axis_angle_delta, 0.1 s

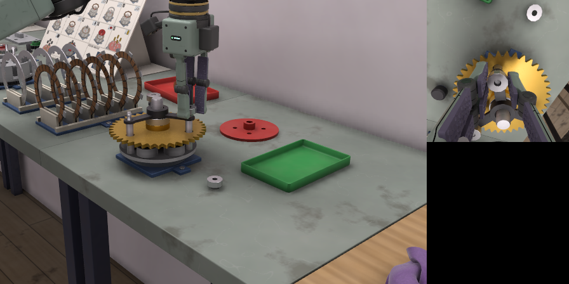R 536 -342 111, 0 0 -100, -99 -17 0, 24. Base. Camera -193 -908 417, 76 53 -38, 58 -81 1

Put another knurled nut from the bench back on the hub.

position: 0.0 0.0 -0.1; rotation: -0.02 0.00 -1.00 7.0; gripper: 3.8
base: 0.0 0.0 0.0
